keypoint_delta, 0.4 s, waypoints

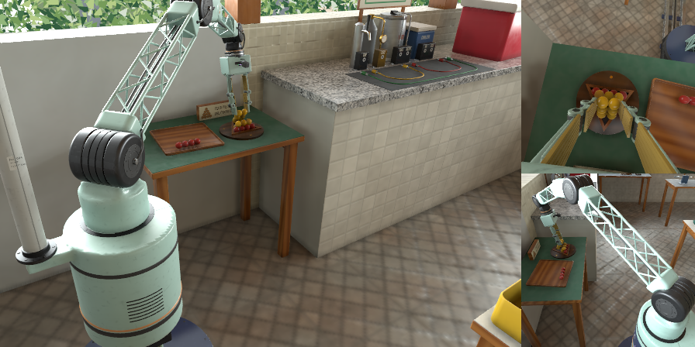R -73 687 1889, 12 98 -18, -83 0 -55, 55. Base. Camera 1539, 2 48 88, 100 -3 0

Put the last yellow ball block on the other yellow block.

R503513496493499493508499505 B500500500
